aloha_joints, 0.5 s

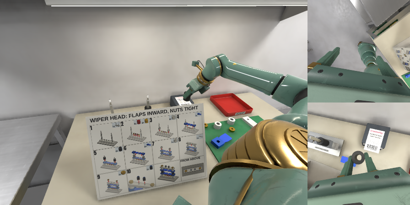R joints 109 109 -103 102 -115 72 -19, 364 -624 196, 50 -7 -86, -15 -99 -1, 33. L joints 145 52 -118 98 163 -123 84, 424 303 402, 0 0 -100, 0 -100 0, 110. Torso joints 394. Base. Head -49 35. Camera 105 -66 567, 54 -61 -58, -75 -66 0
[2.529, 0.903, -2.065, 1.713, 2.853, -2.148, 1.466, 1.00, 1.908, 1.905, -1.798, 1.773, -2.005, 1.264, -0.324, 0.30, 0.394, 0.000, 0.000, 0.000, -0.850, 0.619]

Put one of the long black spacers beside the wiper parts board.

[2.531, 0.902, -2.065, 1.710, 2.855, -2.151, 1.466, 1.00, 1.956, 2.011, -2.047, 1.621, -2.025, 1.003, -0.156, 0.00, 0.393, 0.000, 0.000, 0.000, -0.848, 0.620]
